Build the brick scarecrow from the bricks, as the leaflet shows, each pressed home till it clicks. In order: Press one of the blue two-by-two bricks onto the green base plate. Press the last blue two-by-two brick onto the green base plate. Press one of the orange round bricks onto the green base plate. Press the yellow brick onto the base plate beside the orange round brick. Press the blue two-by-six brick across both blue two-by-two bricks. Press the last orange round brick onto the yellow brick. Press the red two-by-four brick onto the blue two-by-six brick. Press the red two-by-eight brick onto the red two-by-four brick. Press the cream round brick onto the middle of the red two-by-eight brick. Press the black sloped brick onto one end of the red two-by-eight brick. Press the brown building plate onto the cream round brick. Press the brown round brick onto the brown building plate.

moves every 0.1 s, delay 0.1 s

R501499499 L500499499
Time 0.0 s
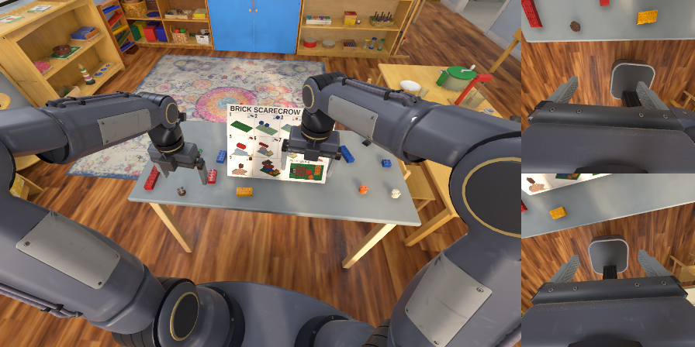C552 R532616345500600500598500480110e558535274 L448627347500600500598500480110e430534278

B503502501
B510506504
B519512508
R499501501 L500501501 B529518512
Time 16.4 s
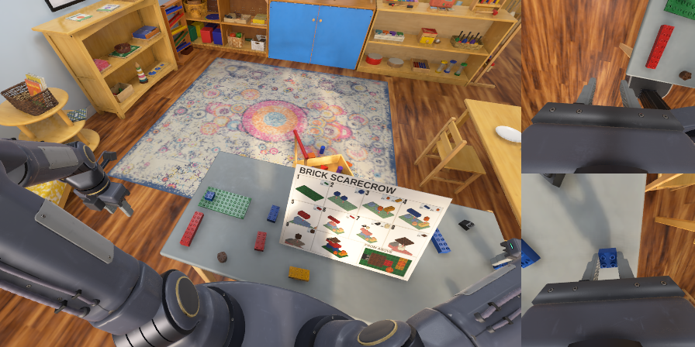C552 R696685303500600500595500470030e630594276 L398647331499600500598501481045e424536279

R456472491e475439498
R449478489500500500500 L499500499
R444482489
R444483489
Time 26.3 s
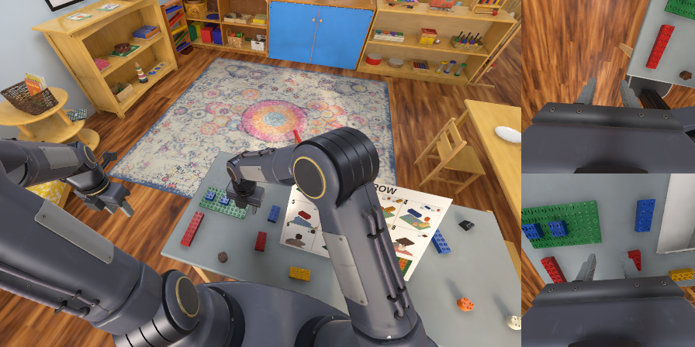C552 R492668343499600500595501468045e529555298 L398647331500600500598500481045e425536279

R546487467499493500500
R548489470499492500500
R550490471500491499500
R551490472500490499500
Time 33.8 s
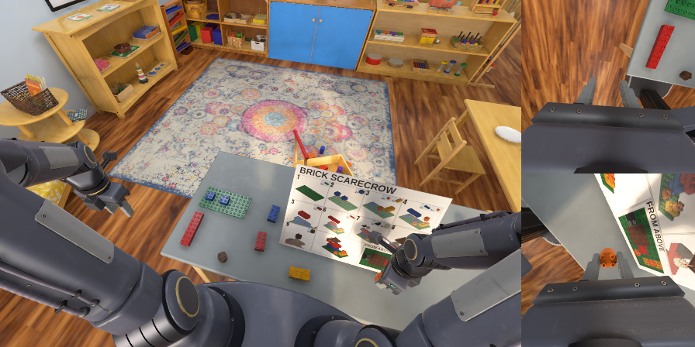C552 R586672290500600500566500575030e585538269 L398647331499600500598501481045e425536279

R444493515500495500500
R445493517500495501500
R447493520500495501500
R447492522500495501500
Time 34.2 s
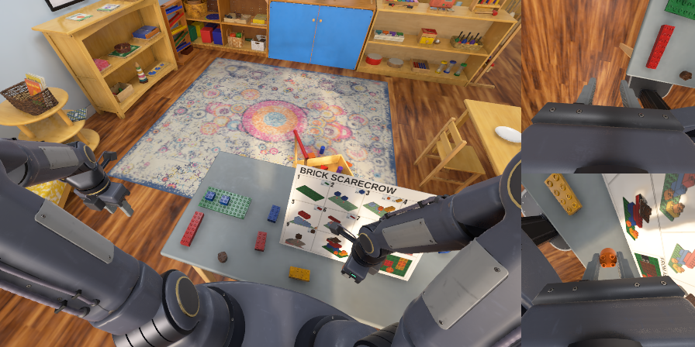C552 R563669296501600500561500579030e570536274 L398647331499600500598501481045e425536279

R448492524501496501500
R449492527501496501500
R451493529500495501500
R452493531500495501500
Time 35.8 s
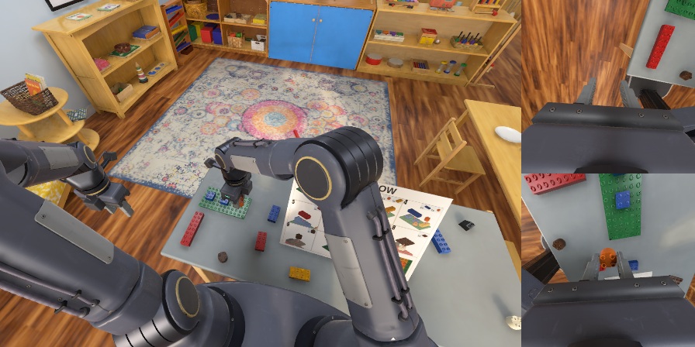C552 R480661349500600500537500593030e522562301 L398647331499600500598501481045e425536278

R480544515501496501500
R490543508501496501500
R496534503501497501500
R499524500
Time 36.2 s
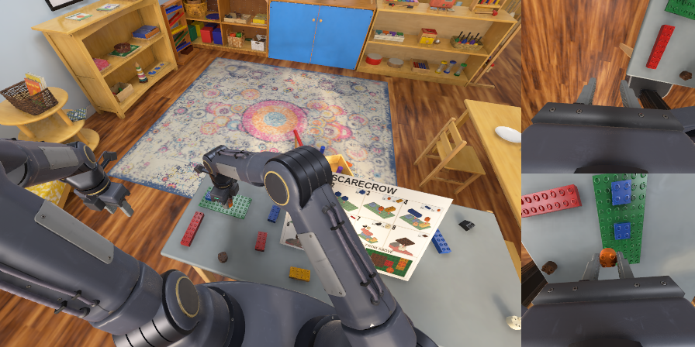C552 R472678355500600500532500595030e516577307 L398647331499600500598501481045e425536278

R501515500
R501510500500500500500
R501506500
R501503499
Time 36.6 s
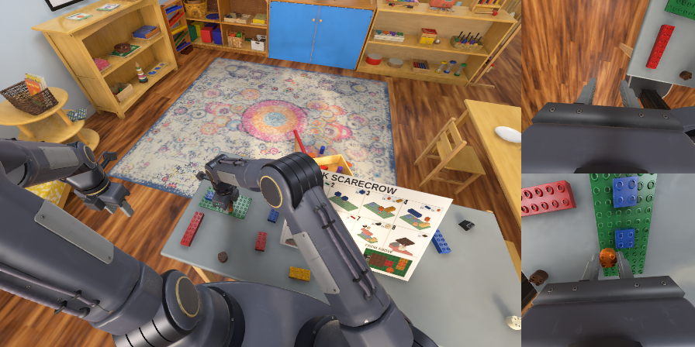C552 R472684355500600500531500595030e515579308 L398647331499600500598500481045e425536278

hold
hold
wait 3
R501499498
hold
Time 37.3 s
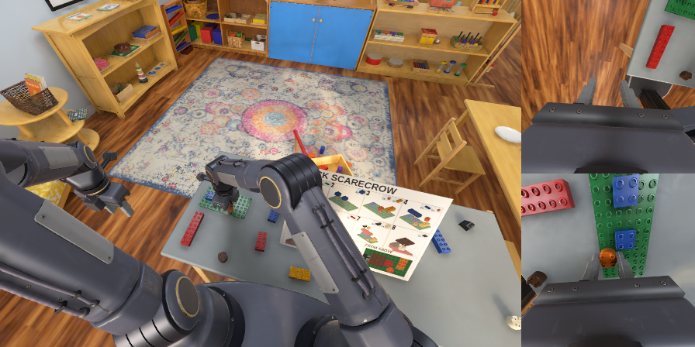C552 R472685355500600500531500595030e515580309 L398647331499600500598500481045e425536278

R501499499
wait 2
R502501499
R502503499
R501503499
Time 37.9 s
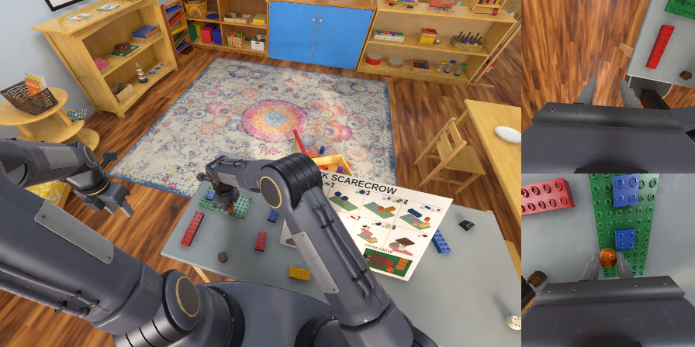C552 R472685355500600500531500595030e515580309 L398647331499600500598500481045e425536278

R501503499
R501505499
R501509498
R502510498
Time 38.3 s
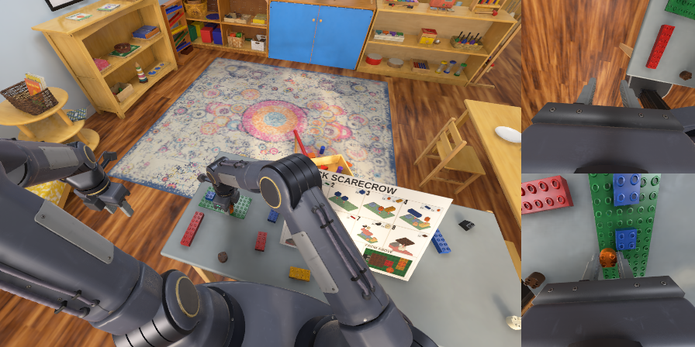C552 R472687355500600500531500595030e515581309 L398647331499600500598500481045e425536279

hold
hold
R501503498
R501499499500500500511
hold
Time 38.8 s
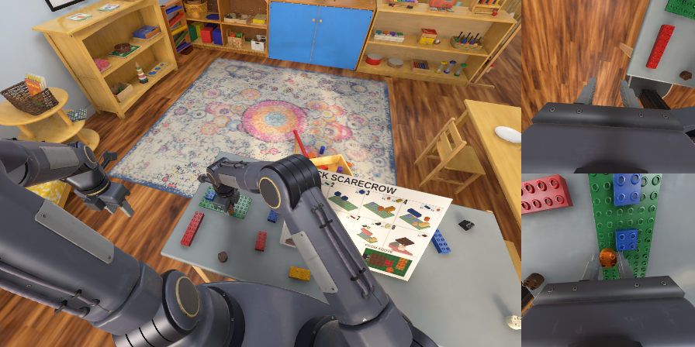C552 R472687355500600500531500595030e515581309 L398647331499600500598500481045e425536279

hold
hold
R501497499
R501488499
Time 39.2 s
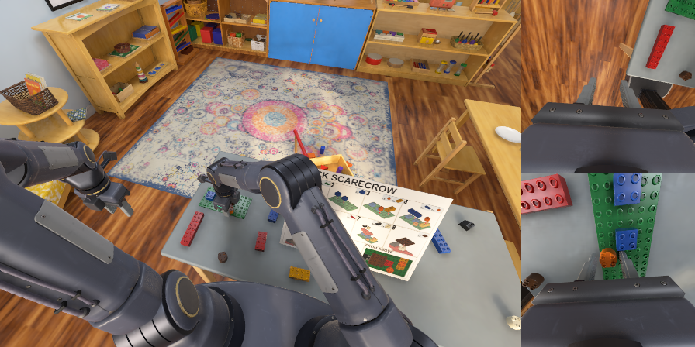C552 R472687355500600500531500595041e515581309 L398647331499600500598500481045e425536278

R501477498500501500500
R501465497500504500500
R504457496500507500504
R512451492500509500500
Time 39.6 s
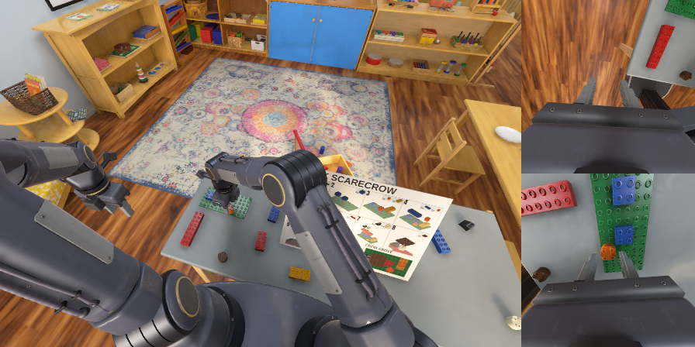C552 R472679355500600500533500594041e517576307 L398647331499600500598500481045e425536278

R520451486500510500500
R530460478500510500500
R538472472500511500500
R544486469499511500500
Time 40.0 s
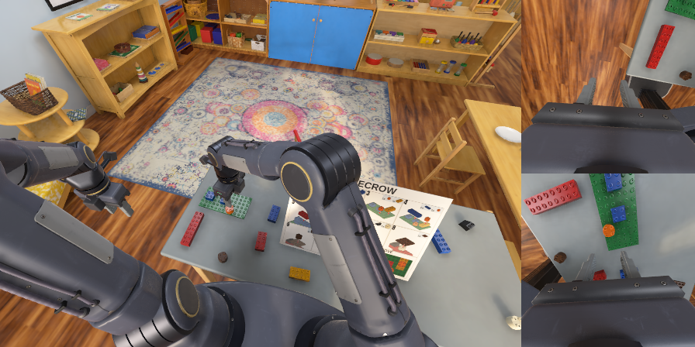C552 R480660349500600501546500589045e525559299 L398647331500600500598500481045e425536278

R546495468499510500500 L502500499501501500500
R548500467500510499500 L512502498501504500500
R548502467500510499500 L524504496500508500500
R549502468500510500500e523481479 L539507495500512500500
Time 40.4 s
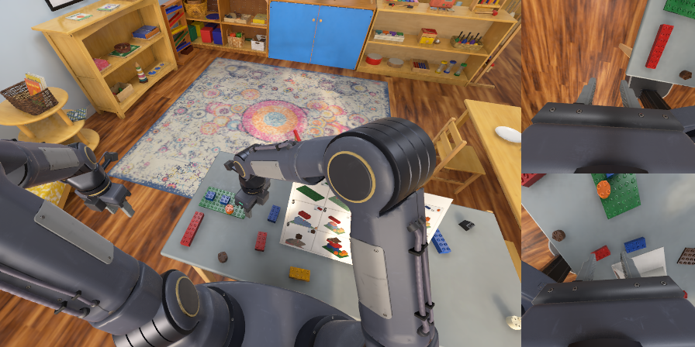C552 R499657336500600501559500580045e536546290 L400647330500600500598500479045e426536278

R551502470499511500500 L550510494500516500500
R549501472499510500500 L555511494500518500500
R550502473500510499500 L556511494500518500500
R552502474500511500500 L558511494500518500500
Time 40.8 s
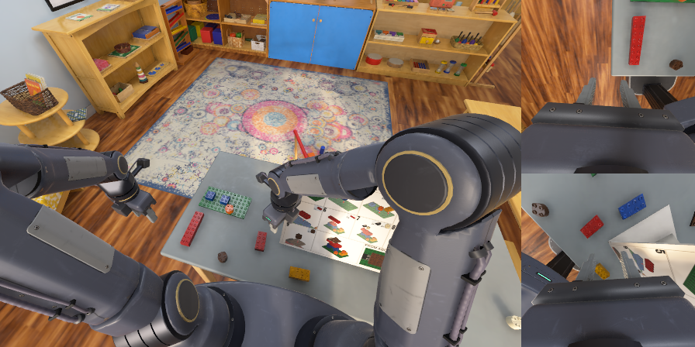C552 R519657324500600500571500571045e547539282 L419651329500600500591500459045e427535276

R552502475500511500500 L557511493500518500500
R553502477500510500500 L557512493500518500500
R553501478500510499500 L556512492500518499500
R553501478500510499500 L556512491500518499500
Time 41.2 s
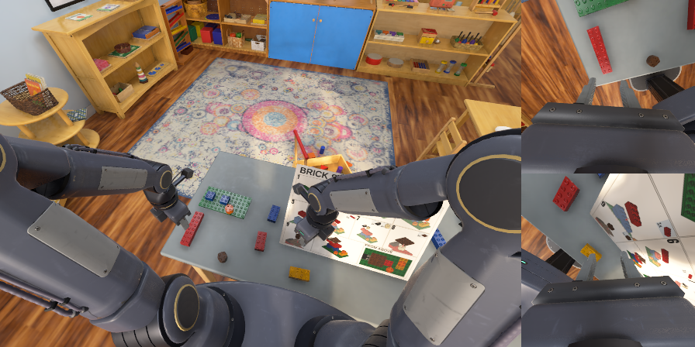C552 R541659314499600500581500559045e559534274 L442657326499600500577501436045e428535282

R553502478500510500500 L555511489500518500500
R554502478500511500500 L556511487500519500500
R553502479499510499500 L555512486500518499500
R553502479499510499500 L555512484500518499500
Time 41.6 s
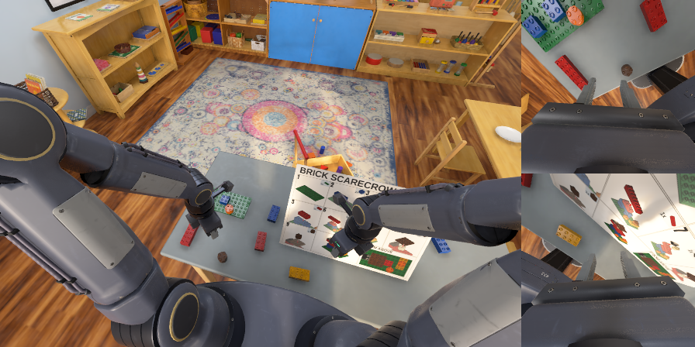C552 R563659305499600501589500546045e571533266 L465662322499600500557501418045e435537294

R553502479500510499500 L553512483500518499500e536509531
R552501479500510499500 L552512481500518499500e540510527
R552501479500511500500 L552512480500518500500e546511523
R553502479500511500500 L552511479500518500500
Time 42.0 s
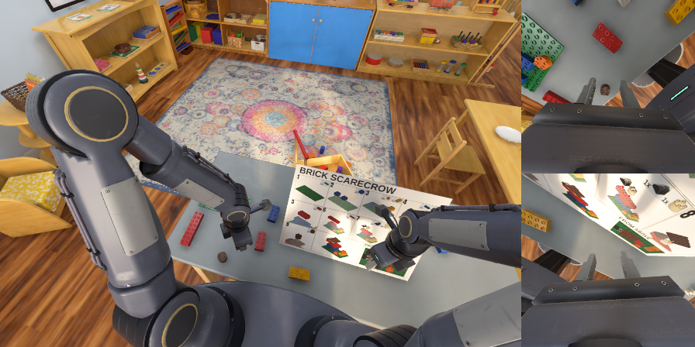C552 R585660296500600500595500532045e580533257 L489667315500600500533500406045e450541307

R554502479500510499500 L553511478500518499500
R552501480500510499500 L550511479500518499500
R552501480500510499500 L550512479500518500500
R552502479500510499500 L549513479500517500500
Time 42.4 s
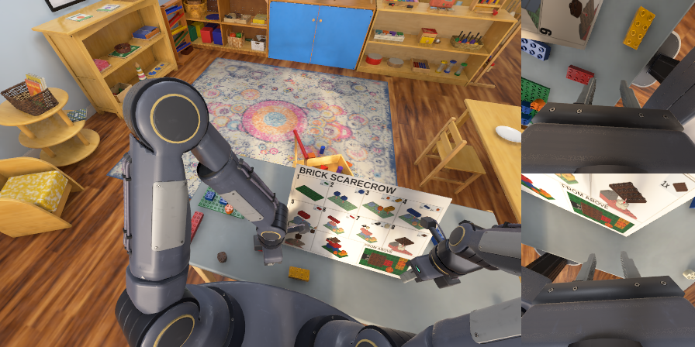C552 R608661287499600501599500517045e586535254 L511672306499600500507500400045e472546312

R553502479500511500500 L548514480500517499500
R552501479500511500500 L535515485500514499500
R551501479499510499500 L520516491500509499500
R551501479499510499500 L509515495500505499500
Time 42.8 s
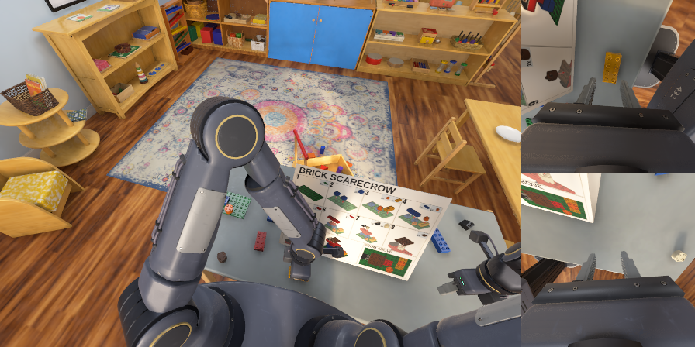C552 R630662279499600501600501501045e592538256 L529678298499600501484500401045e490554313

R552501479500510499500e523516513 L502512498
R553502479500510499500 L499507500500500500500
R551505480500510499500
R546515481500511500500
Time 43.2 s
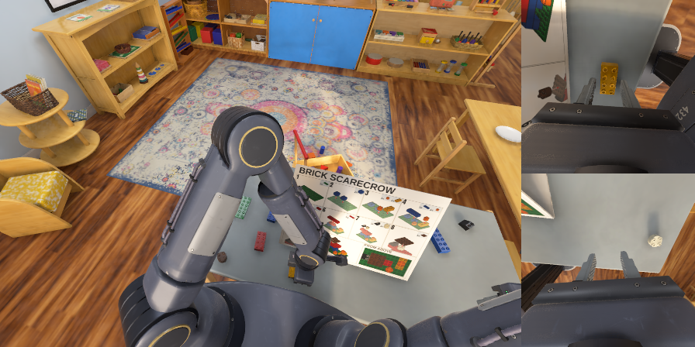C552 R652663270500600500599500487045e601545261 L532684297500600500479500402045e496558313

R537524484500510500500
R523528490500508499500
R510525496500505499500
R502519498
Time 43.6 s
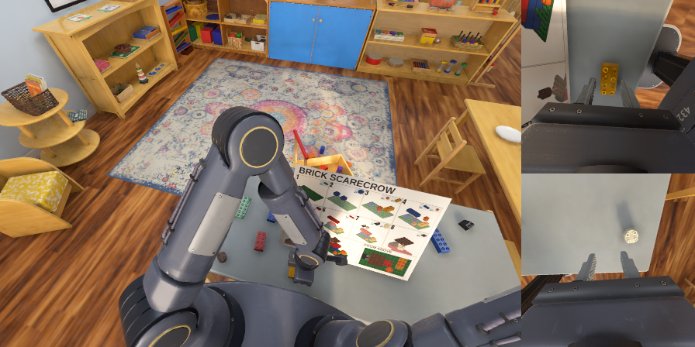C552 R668674263499600500596501472045e615559265 L532684297500600500479500402045e495558313

R500513499
R499507499
hold
hold
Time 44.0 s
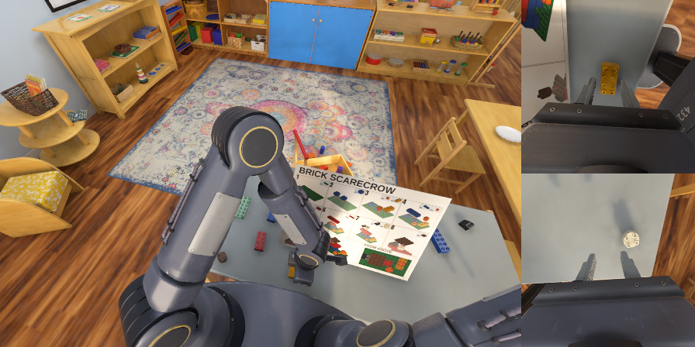C552 R669679263500600500596500471045e617561265 L532684297500600500479500402045e495558313

hold
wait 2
R498499500
R497498500
R498498500
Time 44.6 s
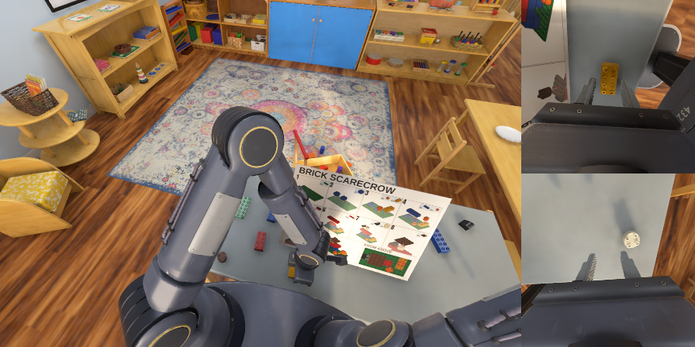C552 R668679263500600500596500471045e617561265 L532684297500600500479500402045e495558313

hold
hold
L500505499
L500511498
L499512499
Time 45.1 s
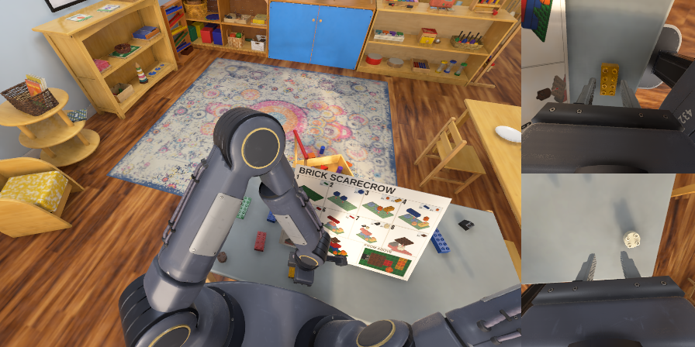C552 R668679263500600500596500471045e617561265 L532685297500600500479500402045e496558313

L499510499
L499506499
hold
hold
